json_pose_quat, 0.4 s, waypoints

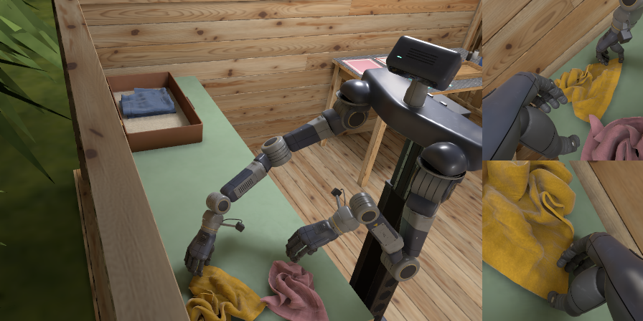R 666 -61 19, 0 0 -100, 74 67 0, 37, tips 15 21 125, 21 73 125, 4 73 125, -13 73 122, -27 75 109. L 430 141 238, 14 -10 -99, -98 15 -15, 50, tips 15 -14 125, 21 -79 126, 4 -80 125, -13 -79 122, -27 -82 109. Base. Camera 991 843 1165, -35 -74 -58, -93 37 9
{"right": {"position": [0.666, -0.061, 0.019], "rotation": [0.000, -0.406, -0.914, -0.002], "gripper": 0.037, "thumb": [0.015, 0.021, 0.125], "index": [0.021, 0.073, 0.125], "middle": [0.004, 0.073, 0.125], "ring": [-0.013, 0.073, 0.122], "little": [-0.027, 0.075, 0.109]}, "left": {"position": [0.430, 0.141, 0.238], "rotation": [0.023, -0.646, 0.759, -0.083], "gripper": 0.050, "thumb": [0.015, -0.014, 0.125], "index": [0.021, -0.079, 0.126], "middle": [0.004, -0.080, 0.125], "ring": [-0.013, -0.079, 0.122], "little": [-0.027, -0.082, 0.109]}, "base": [0.000, 0.000, 0.000]}

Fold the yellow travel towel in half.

{"right": {"position": [0.666, -0.061, 0.016], "index": [0.021, 0.072, 0.125]}, "left": {"ring": [-0.013, -0.080, 0.122]}}
